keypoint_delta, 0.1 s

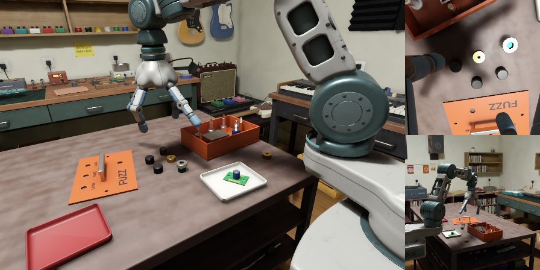R -121 216 599, 0 100 0, -58 0 -82, 100, tips 0 -59 158, 124 0 138, 0 60 158, -124 0 138. Base. Camera 1222, -1 41 91, 100 3 0

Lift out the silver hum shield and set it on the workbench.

R554499526496501481506500517t500508500i500500500m500492500r500500500 B500500500
